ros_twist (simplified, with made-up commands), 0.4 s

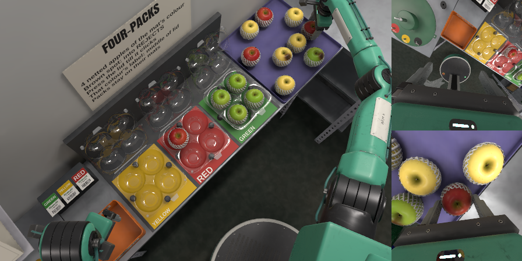R 282 -959 55, 6 -5 -100, 39 -92 7, 73. L 575 73 406, 0 0 -100, 0 -100 0, 110. Base. Camera 380 -12 1193, 13 -29 -95, -92 -40 0

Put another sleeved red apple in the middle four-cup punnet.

right_twist: {linear: {x: 0.018, y: 0.046, z: 0.163}, angular: {x: 0.00, y: 0.00, z: 0.00}}
right_gripper: {position: 0.070}
left_twist: {linear: {x: 0.000, y: -0.001, z: 0.000}, angular: {x: 0.00, y: 0.00, z: 0.00}}
left_gripper: {position: 0.110}
cmd_vel: {linear: {x: 0.000, y: 0.000}, angular: {z: 0.000}}
